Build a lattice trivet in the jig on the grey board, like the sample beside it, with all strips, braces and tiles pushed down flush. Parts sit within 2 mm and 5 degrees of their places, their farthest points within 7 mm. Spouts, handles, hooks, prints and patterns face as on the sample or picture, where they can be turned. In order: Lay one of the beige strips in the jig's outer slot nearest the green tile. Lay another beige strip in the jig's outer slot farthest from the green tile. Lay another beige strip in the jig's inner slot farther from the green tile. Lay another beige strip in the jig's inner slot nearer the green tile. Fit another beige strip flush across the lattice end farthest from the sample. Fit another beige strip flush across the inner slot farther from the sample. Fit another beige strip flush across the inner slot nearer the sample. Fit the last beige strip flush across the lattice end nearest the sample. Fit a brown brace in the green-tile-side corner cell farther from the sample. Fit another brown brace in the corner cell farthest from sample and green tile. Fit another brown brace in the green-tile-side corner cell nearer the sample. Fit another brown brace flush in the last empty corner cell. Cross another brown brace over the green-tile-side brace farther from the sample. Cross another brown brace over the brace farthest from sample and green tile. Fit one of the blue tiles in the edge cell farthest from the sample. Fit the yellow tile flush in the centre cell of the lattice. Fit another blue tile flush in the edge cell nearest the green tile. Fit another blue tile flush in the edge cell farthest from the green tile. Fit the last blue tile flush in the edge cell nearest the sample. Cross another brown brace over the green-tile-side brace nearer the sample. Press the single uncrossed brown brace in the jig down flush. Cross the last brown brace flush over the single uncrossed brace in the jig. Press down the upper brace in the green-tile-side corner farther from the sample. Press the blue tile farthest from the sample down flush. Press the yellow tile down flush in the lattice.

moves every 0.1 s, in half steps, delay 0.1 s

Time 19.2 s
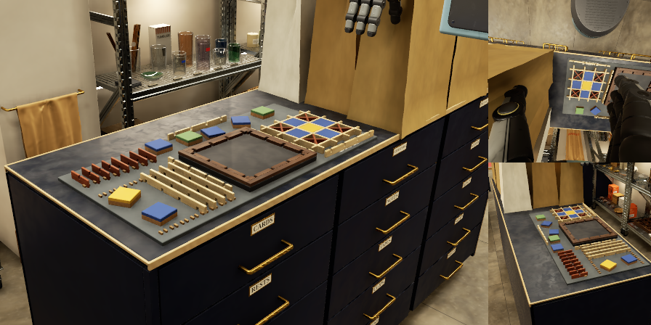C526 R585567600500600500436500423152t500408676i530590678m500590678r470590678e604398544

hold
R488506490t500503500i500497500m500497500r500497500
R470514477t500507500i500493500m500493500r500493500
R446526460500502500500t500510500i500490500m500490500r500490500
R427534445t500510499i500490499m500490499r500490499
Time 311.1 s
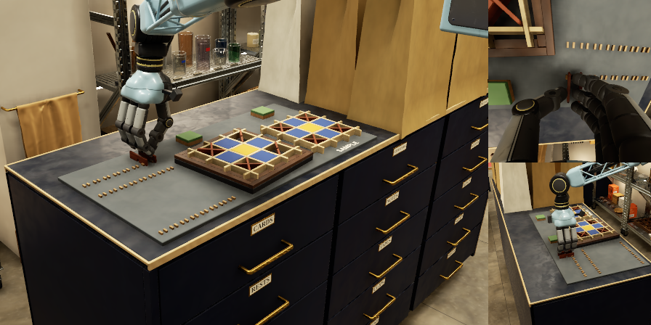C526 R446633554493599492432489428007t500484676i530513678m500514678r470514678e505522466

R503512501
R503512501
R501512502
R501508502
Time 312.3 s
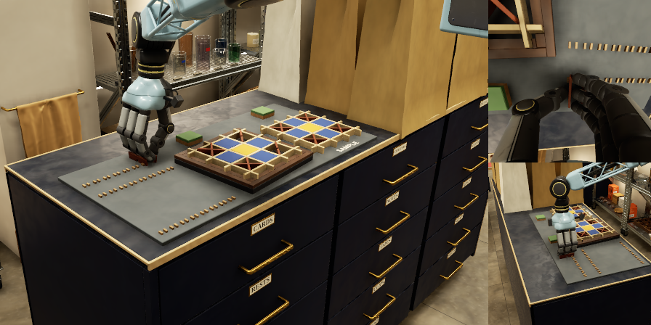C526 R446636554492599492432489428007t500484676i530513678m500514678r470514678e505519469

Re490446525
R500498500e493448526
Re495448530
Re496454531
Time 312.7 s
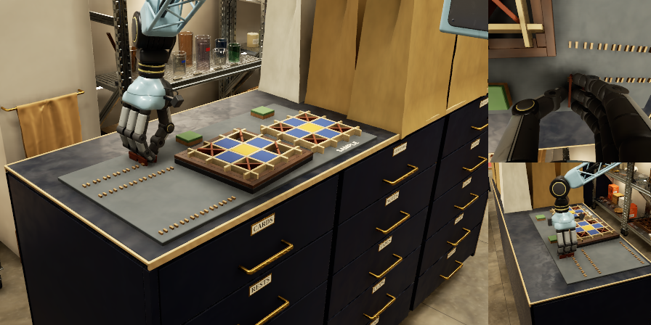C526 R446636554492599492432489428007t500484676i530513678m500514678r470514678e503508474

Re498452535
Re499456534
R499498503e501458538
Re503458537
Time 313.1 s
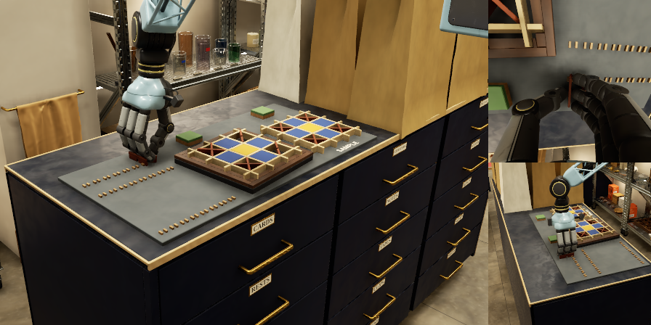C526 R446636554493599492432489428007t500484676i530513678m500514678r470514678e503499481

Re504460538
Re504456543
Re507460541
R503498501500500500500e507466541
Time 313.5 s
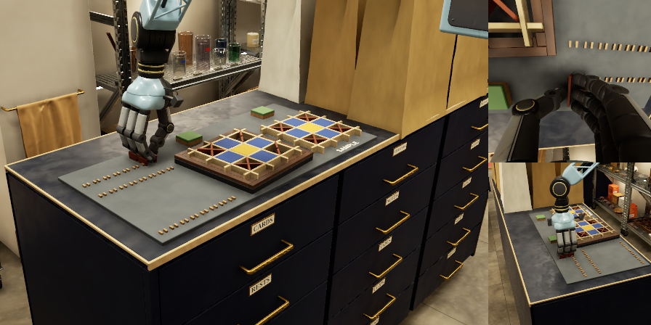C526 R446636554492599492432489428007t500484676i530513678m500514678r470514678e504492489

Re508466547
Re510468546
Re509478540
R500500500e510480542
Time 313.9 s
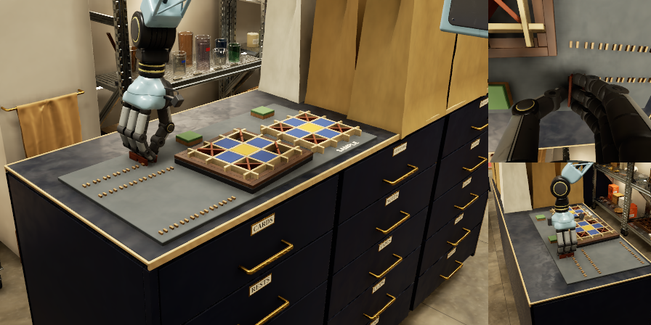C526 R446636554493599492432489427007t500484676i530513678m500514678r470514678e506486497

Re511480539
Re512484541
Re514482540
Re515484542
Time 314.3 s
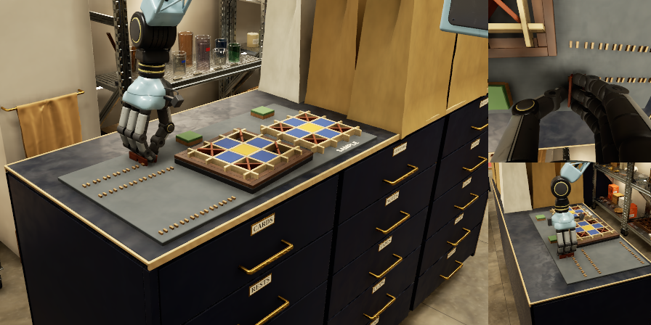C526 R446636554493599492432489427007t500484676i530514678m500514678r470514678e508482506

Re514488540
Re515488537
Re515490537
Re515492539
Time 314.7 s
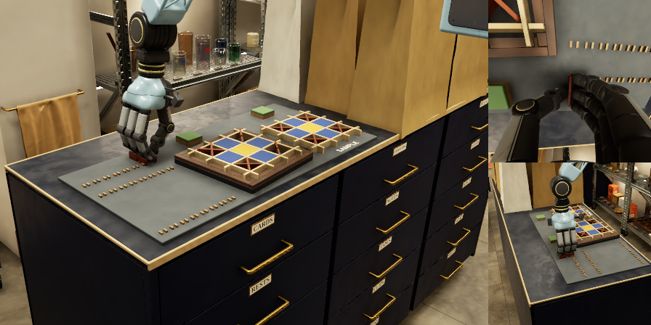C526 R446636554493599492432489427007t500484676i530514678m500514678r470514678e511479513

R501500502e517492538
Rt500501500e515496535
R500500500t500504500i500496500m500497500r500496500e512498528
R497498495t500505500i500500501m500496500r500495500e509496518
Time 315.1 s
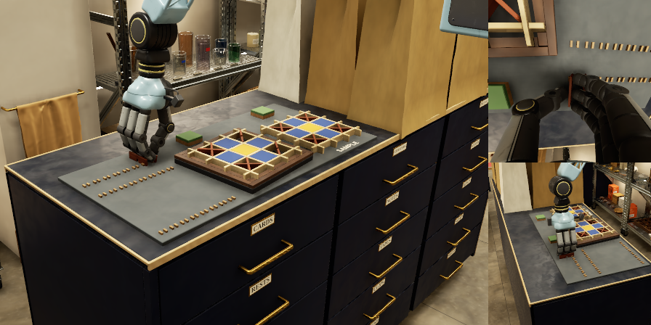C526 R446636554493599492432489427006t500485676i530513678m500514678r470514678e514478520

Rt500505500i500501500m500496500r500495500
Rt500499500i500501500m500495500r500499500
R500488500t500506498i500494498m500497499r500497499
R500472500t500514494i500490497m500493497r500493497
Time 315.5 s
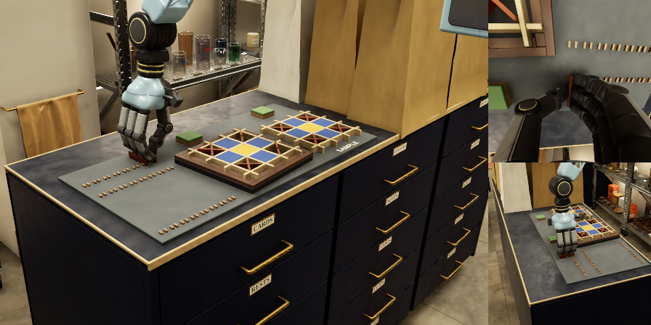C526 R446636553493599492432489427002t500486676i530514678m500511679r470511679e515478521

R516452505500494500500t500522489i500487495m500490495r500489495
R539444511503486501500t500521489m500490495
R573452524504472503500t500522489m500489495r500487495
R602472533506456504500t500521489i500488496
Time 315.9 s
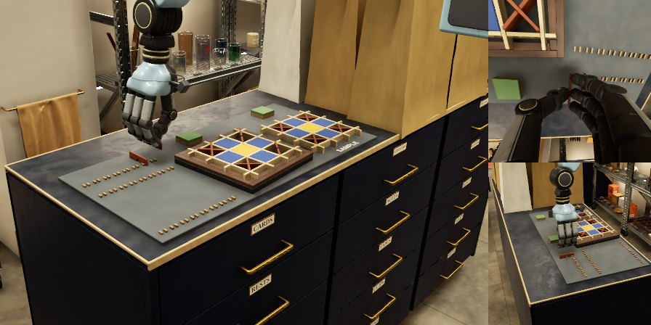C526 R453625555492599493440490421000t500488676i530511678m500511678r470510678e519464524

R620490538506448504500
R623498539505446504500
R625500538505446504500
R625500538505446504500
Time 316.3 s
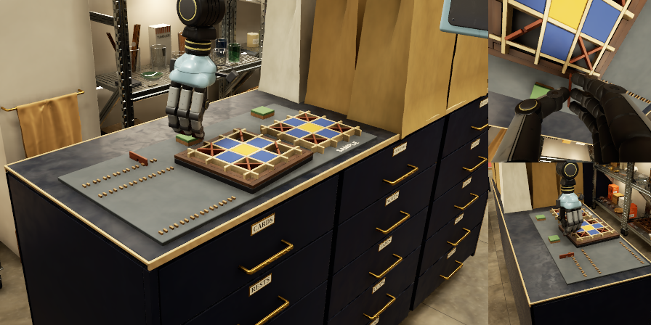C526 R478624563491599494474492404000t500488676i530511678m500511678r470510678e533454540

R615500536503450505500
R603502531500454504500e575482572
R578506525500466504500e559492555
R553510516501478502500e540502538
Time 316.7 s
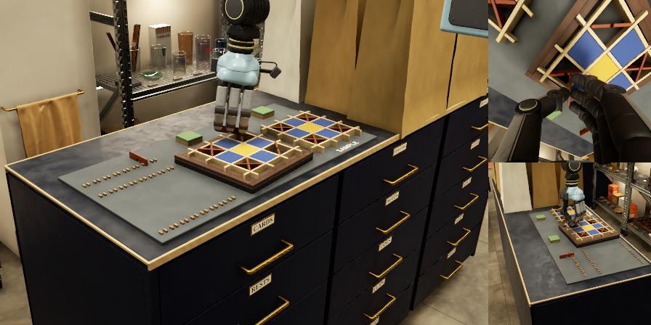C526 R499624569488599493506493400000t500488676i530511678m500511678r470510678e548449555

R529512508500488500500e523506522
hold
hold
hold
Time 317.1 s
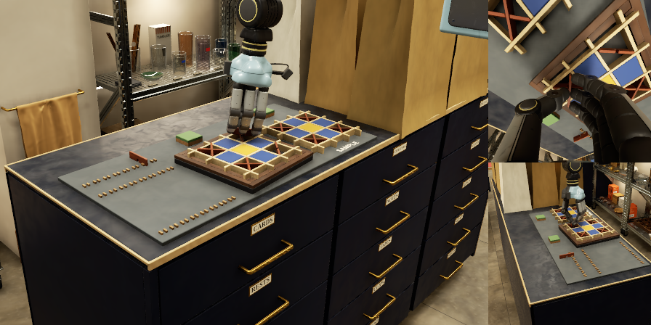C526 R502626570489599492512494401000t500488676i530511678m500511678r470510678e551450558

hold
R498502501503500501500
R493502499505500502500
R491504496507500501500
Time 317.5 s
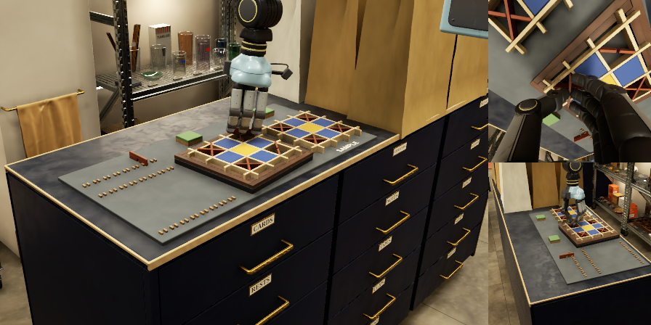C526 R502626570488599494512495401000t500488676i530511678m500511678r470510678e550450557

R494506496505500502500
R500508500
R505506502
hold
